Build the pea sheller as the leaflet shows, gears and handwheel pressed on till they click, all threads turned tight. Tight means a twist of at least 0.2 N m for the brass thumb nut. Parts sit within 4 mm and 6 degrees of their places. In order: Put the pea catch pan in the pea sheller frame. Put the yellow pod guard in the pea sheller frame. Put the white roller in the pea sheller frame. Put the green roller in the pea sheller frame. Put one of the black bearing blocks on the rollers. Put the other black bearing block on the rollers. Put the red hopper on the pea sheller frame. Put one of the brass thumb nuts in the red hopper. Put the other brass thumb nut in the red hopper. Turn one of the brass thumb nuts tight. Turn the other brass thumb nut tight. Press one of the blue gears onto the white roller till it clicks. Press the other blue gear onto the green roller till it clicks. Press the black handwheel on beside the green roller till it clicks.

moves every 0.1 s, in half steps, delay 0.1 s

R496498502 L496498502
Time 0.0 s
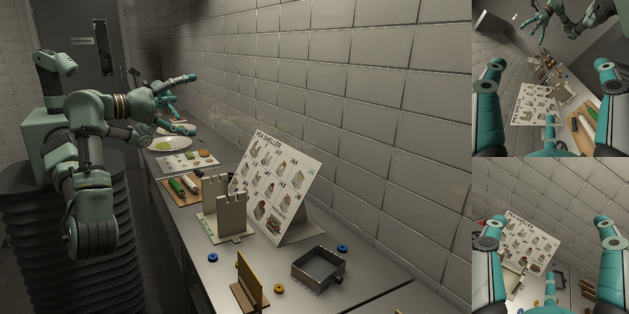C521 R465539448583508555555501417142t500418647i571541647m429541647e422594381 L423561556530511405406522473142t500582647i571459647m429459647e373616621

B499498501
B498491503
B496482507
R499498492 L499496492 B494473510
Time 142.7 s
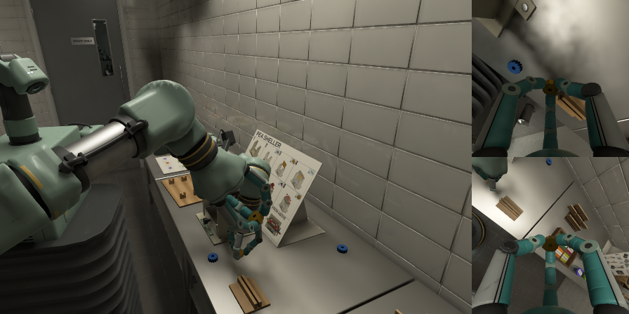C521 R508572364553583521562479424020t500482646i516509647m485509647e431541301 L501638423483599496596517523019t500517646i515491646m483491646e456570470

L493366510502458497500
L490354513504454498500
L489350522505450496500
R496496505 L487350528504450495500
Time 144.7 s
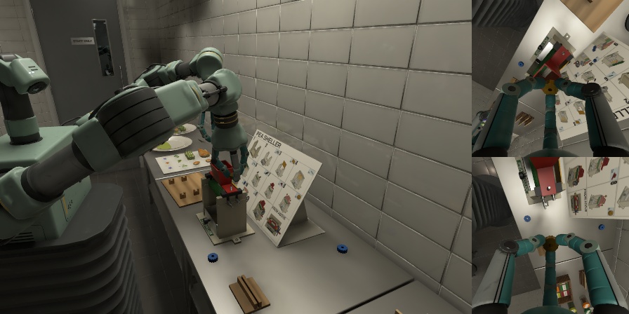C521 R497586439508598515596496474020t500482646i516509647m485509647e462529366 L480578490503599488489512599019t500517646i515491646m484491646e422535536

R487556590498476516500 L489596522497466500500
R488548569499480512500 L493580510497472500500
R492534544501486508500 L494554501498480499500
R494522525501490506500 L497534498498488499500
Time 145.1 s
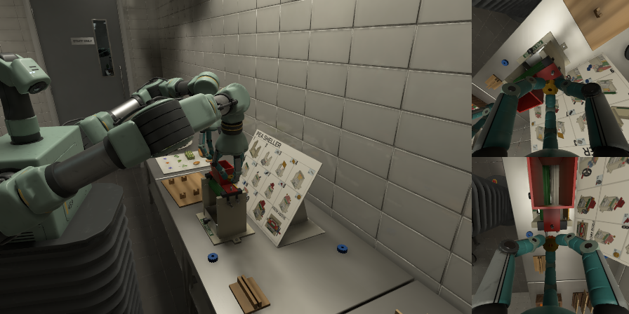C521 R495597457496599514599506489020t500482646i516509647m485509647e465538385 L478596496506599487467514593019t500517646i515491646m484491646e419547546

R496510509 L498514496500494500500
R496502502 L498504496
Rt501510495i485493492 Li488505495m513508493
hold
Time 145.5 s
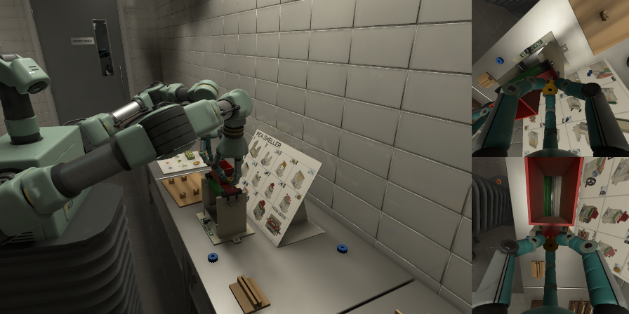C521 R494600460492599513599509494020t500482646i516509647m485509647e466541390 L478600496506599487462515591019t500517646i515491646m484491646e419551547

hold
hold
hold
R498498493 L499496494
L500496493
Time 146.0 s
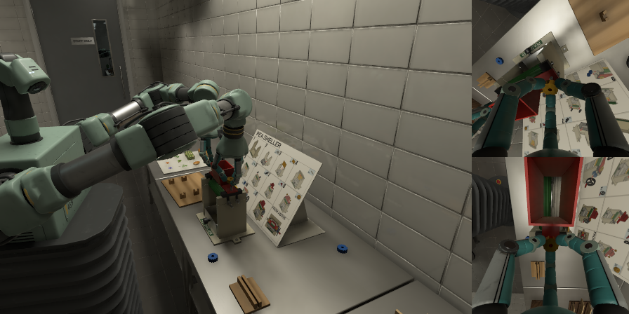C521 R494600461493599513599508493020t500482646i515510647m485509647e466541390 L478600496506599487462515591019t500517646i515491646m483491646e419551547

hold
hold
hold
L497498498
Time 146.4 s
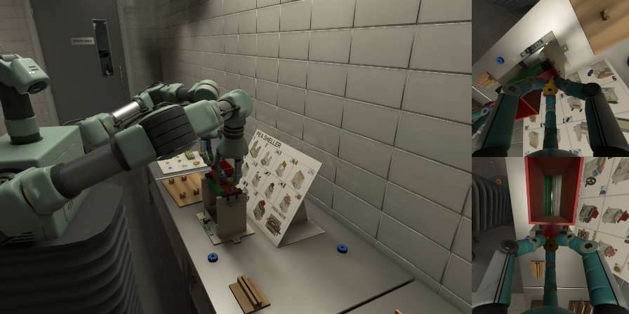C521 R495600460493599514599508493020t500482646i515510647m485509647e466541389 L478600496506599487462515591019t500517646i515491646m483491646e420550547

R498496496498500499500
R496498495
R498500496498500496500 L495498496
R497502498 L495502496
R497506498 L495506496i489506494m514507493
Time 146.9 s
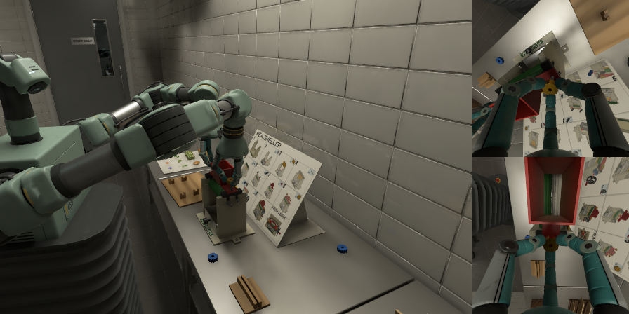C521 R495600460494599512600507493020t500482646i515510647m485509647e466540389 L478601496506599487462515591019t500517646i515491646m483491646e419551547

R497510498498500499500 L497512498
R497514498 L497512498
R497512498 L498510499
Rt501509496i486491492
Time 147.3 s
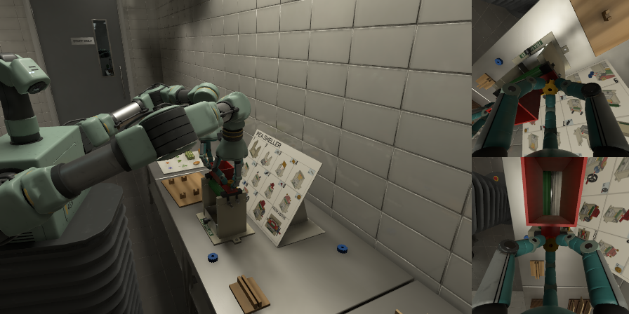C521 R495603460495599512600506493020t500482646i515510647m485509647e466541390 L478603496506599487462515591019t500517646i515491646m484491646e419552547

hold
hold
R498502496 L496504495
R498506496 L496508495
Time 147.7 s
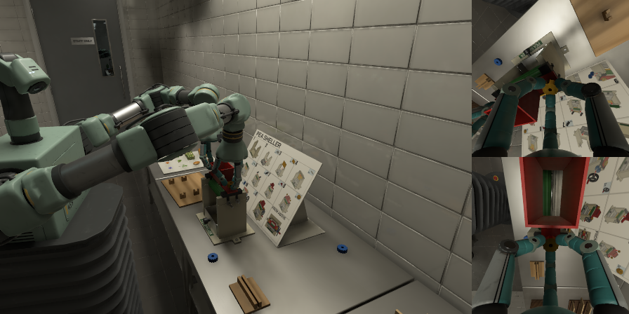C521 R495603460495599512600506493020t500482646i516509647m485509647e466542390 L478604496506599487462515591019t500517646i515491646m484491646e419552547

R498508496 L498508496
L497502498
hold
hold
R498500496512546514500t501510495i484491491m515493492 L497500498491538488500t499490496i488507494m515508492
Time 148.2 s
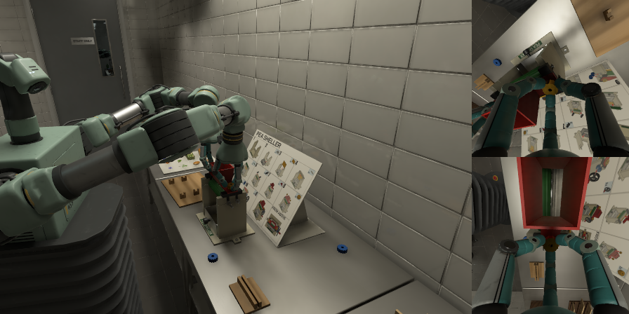C521 R495605460495599512600506493020t500482646i516509647m485509647e466542389 L478605496507599487462515591019t500517646i515491646m483491646e420553548

R499502494518592529500 L497502500484578475500
R499502494517624538500 L497502500485610466500
R498502496506628539500 L498502499495620464500
R497502498497628538500 L498502496505624464500
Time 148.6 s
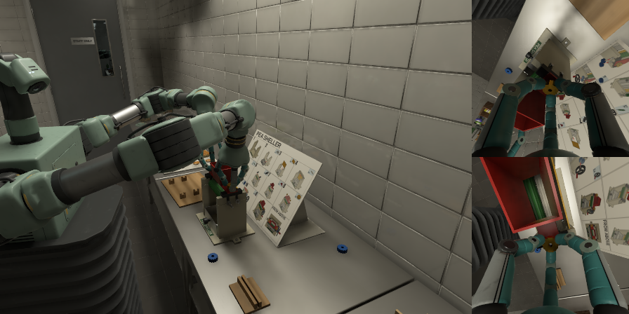C521 R495605460489597523586520454020t500481646i517507646m486509646e469546383 L478605496511597477498523597019t500517646i514491646m483491646e416556552

R498502499491628538500t501512495i482495492m513492493e502504497 L498502496509626462500t499490495m517507491
R497502498487628538500 L498502496512626461500
R497502498484626538500t501511495i482497492m512489493 L499502494513624462500t499489495i491507495m518507490
R497502498484626538500 L498502493516624462500
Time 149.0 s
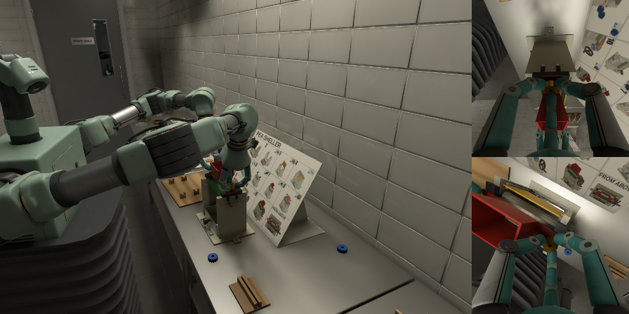C521 R495605460487595528523531408019t500482646i516506645m486511646e469546381 L478605496513595472569512572019t500517646i513491645m482492647e413557553

R497502498483626540500t501510495i483498493m513487491 L498500493516624462500t499489495i493506497m519506490e502492497
R494502498483626540500 L498500493516624462500
R494502498483626540500t501510495i485498494m516487490 L498500493516624462500t499488494i492504498m518505491
R493502500482626537500 L498500493516624462500
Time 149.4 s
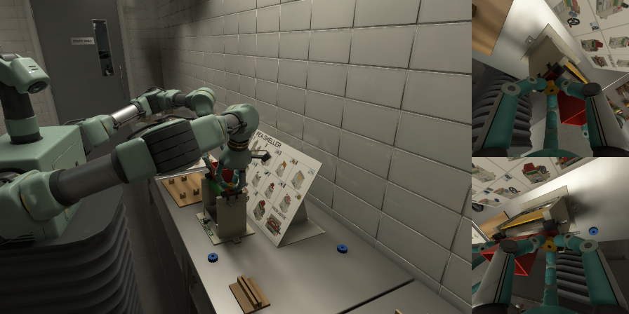C521 R495605460487595528447517417019t500483645i514507644m484511648e469545381 L478606496513595472599488506019t500518647i514493644m483493646e413556553

R493500500484628538500t501509496i486498496m516487490 L496500495516626462500
R493500500484626538500 L496500495516626462500
R494500501483626540500 L496500495516624462500
R494502501483626540500 L496500495516624462500t499487494i488504496m514505494
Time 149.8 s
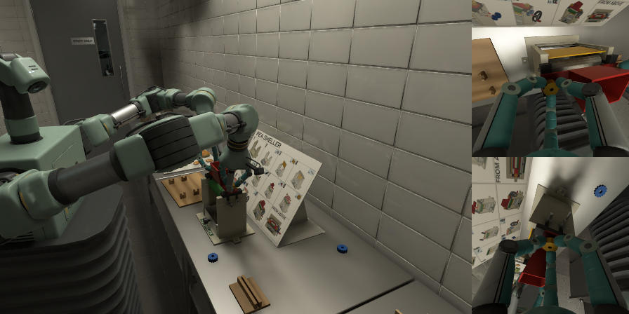C521 R495605459488595529403494478019t500484645i513508645m483511648e468543381 L478606496513595472571472436019t500518647i516493645m485492644e413555553

R494502501483626540500t501508497i486498494m518486488e494490518 L495500496516624462500
R496502502484626538500 L497500498516624462500t499487494i486504494m512506495
R496502502484626538500t501506498i485498493 L497500498516624462500e502494497
R496502502483626540500 L497502498516624462500
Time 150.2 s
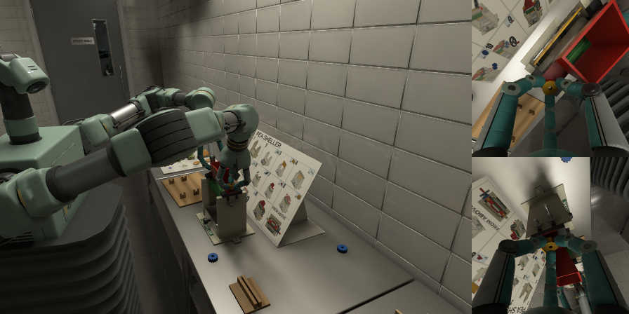C521 R495605459487595528419473552018t500485644i514508646m483511648e467541382 L478605496513595472502472404020t500518646i518492647m487491643e413555553

R496502502483626540500t501506498i483498492 L498502496516624462500t499488494i484506492m510507496
R498502503483628540500 L500502497516624462500
R499502502482628537500 L500500497518624463500
R500502500482626537500t501507498i482499492m516485489 L500500497518624463500t499489495i484509491
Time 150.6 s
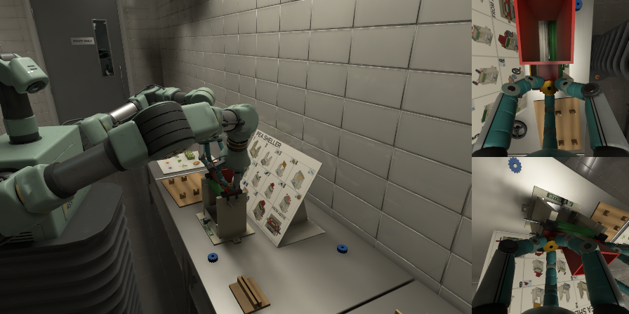C521 R495605460487595528486470594019t500484644i515509646m484511647e466538383 L478605496513595472431488428020t500516646i517490648m486491643e412554553

R498502499484618535500t501507498 L500502497516618465500t499490495
R498504499489584524500t501508497 L500502497509582474500t499490495i484510490
R500506497495544514500t501509496i485498493 L498502496505542486500
Rt501511496i490497496
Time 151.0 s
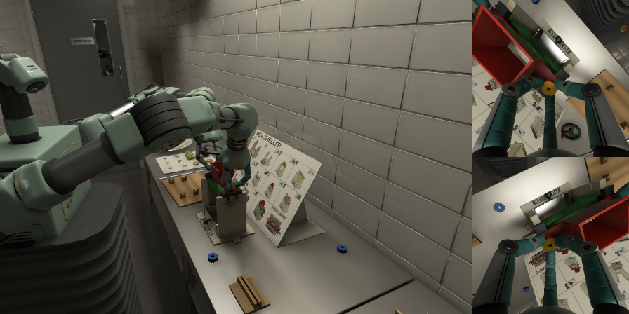C521 R495604460487595529555483582018t500482646i510510645m485509646e464535385 L478605496513595472401510488020t500515645i517489647m485490645e413553553

R498508496t501511495i493496497
hold
Rt500509496i495497498m512490493 Lt500493497i488508493m509506496
R498502496t500503499i498499499m504497498 L500500497t500498499i496503498m503502499
R498498496498496499500t500499500i501500500m499500500 L500496497499498502500t500501500i501500500m499500500
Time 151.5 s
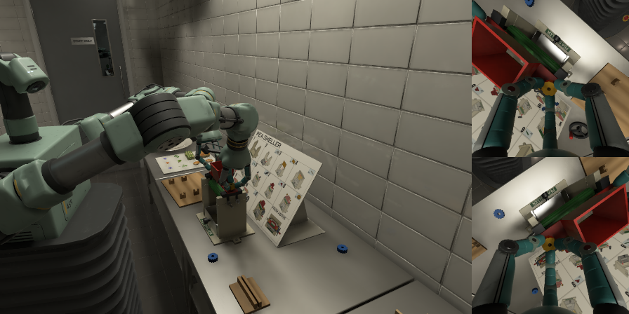C521 R495604460487595529561484578018t500481646i509510644m485509646e464535385 L478605496514595472401512494020t500515645i517489647m484490645e412553553

R498494496504488498500t500498500i502501500m498501500 L500494497493490502500t500502500i502499500m499499500
R498492496509472494500t500497500i503502500m497501500 L498494499488474506500t500503500i503498500m498499500
R496494495516436482500t500497500i504502501m497501500 L497494498482436517500m498499500
R495498496520402470500t500497500 L497496498480402530500e499504502
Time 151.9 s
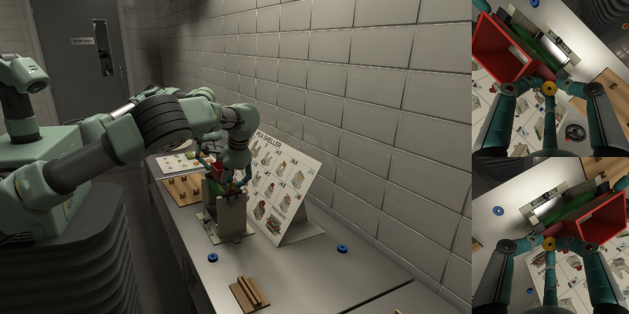C521 R495604460485594531552481583023t500478647i511512644m482510646e464535384 L478605496514594469402509484026t500519645i519488647m482489645e412554553

R495502496520378460500t500499500i504501501m498501500 L497496498480378540500
R497502498521372456500i505500501 L497498498480372543500
R500500497522370454500i506500501m499501500 L497496498479370544500t500502501i501500500
R497498498521370456500 L498498499479370544500t500503501m499500501
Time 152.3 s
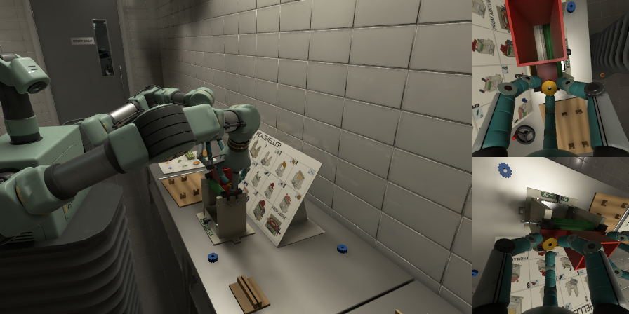C521 R495604460485593532480465592029t500476647i516512645m480511646e466539381 L478605496515593468437484424028t500520645i520487647m481488645e411554554

R497498498521370456500i503500501 L498498499478368546500t500503501i500501499
R497498498521370456500 L500498497480368547500t500503501m499500501
R498498496521370456500 L498496496481368546500
R498498496522370454500 L498496496481370546500e505498496
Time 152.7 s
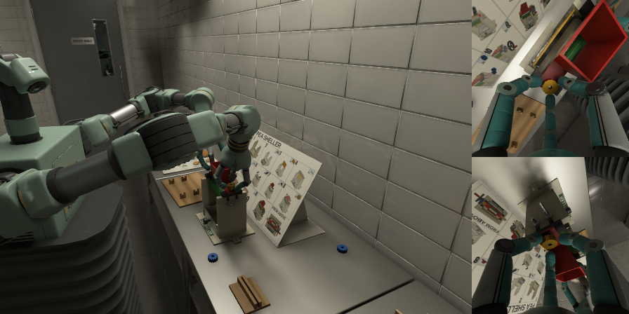C521 R495604460485593532414471543031t500476647i520512646m479512646e468542380 L478605496515593467516465408031t500523646i520488646m480488646e411556555

R498498496522370454500 L497498498479370544500
R494498498522368454500 L497498498479370544500
R496498499520368453500 L497496498479368544500
R497496498519370454500 L497496498480368547500
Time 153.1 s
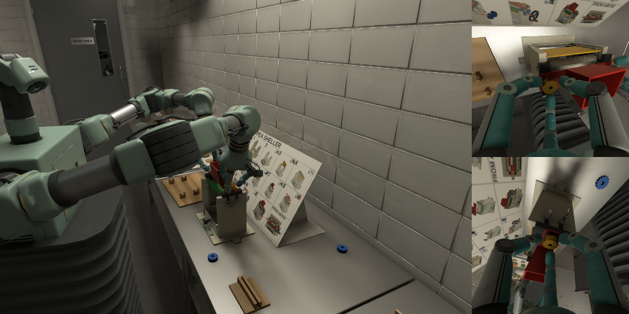C521 R495604460485593533407497465031t500476647i520512646m480512646e469545379 L478605496515593467584470454031t500524647i520488646m480488647e411556555

R497498498521370456500 L498498496480368547500
R498498496521370456500 L498498496480370547500
R498498496522370454500 L498498496481370546500e504502498
R498496496522370454500 L500496497479370544500
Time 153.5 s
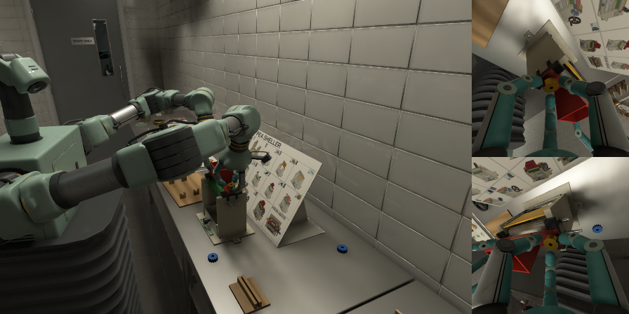C521 R495604460485593532462524411031t500476647i520512646m480512646e470547379 L478605496515593467595496532031t500524647i520488646m480488647e411557555

R497496498522368454500 L497496498479368544500
R497498498521368456500 L497496498479368544500
R497498498521370456500 L497498498480368547500m499500500
R497500498519370454500 L500498497480370547500
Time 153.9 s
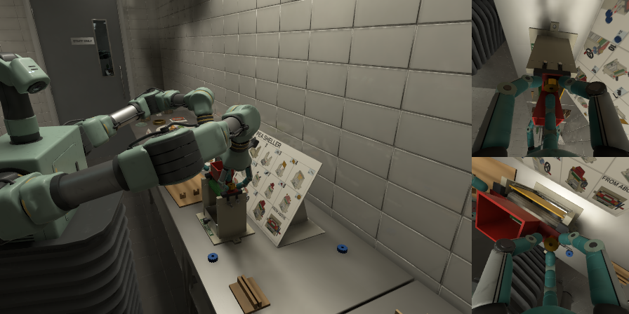C521 R495604460485593532544536418031t500476647i520512646m480512646e470549378 L478604496516593467540524588031t500524647i520488646m480488646e411558555

R498500496519370454500 L500500497481370546500e509500494
R497500498519368454500 L498502496482370547500
R497502498518368456500 L498502496484368545500
R497502498517376458500 L498502496485376544500
